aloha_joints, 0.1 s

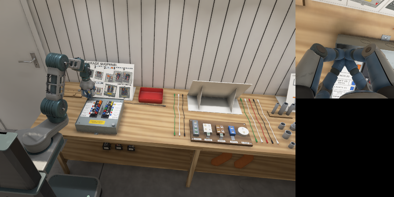R joints 27 -17 23 111 0 46 116, 568 -141 899, 0 0 -100, -60 -80 0, 5, tips 0 -13 155, 12 0 155, 0 11 155, -11 0 155. Torso joints 596. Base. Camera -635 -696 1939, 76 6 -65, 9 -100 1
[0.477, -0.294, 0.405, 1.935, -0.005, 0.803, 2.033, 0.03, 0.000, -0.013, 0.155, 0.012, 0.000, 0.155, 0.000, 0.011, 0.155, -0.011, 0.000, 0.155, 0.596, 0.000, 0.000, 0.000]

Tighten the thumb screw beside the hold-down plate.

[0.532, -0.373, 0.415, 1.918, -0.003, 0.812, 1.567, 0.00, 0.000, -0.010, 0.154, 0.007, 0.000, 0.152, 0.000, 0.006, 0.152, -0.007, 0.000, 0.152, 0.596, 0.000, 0.000, 0.000]
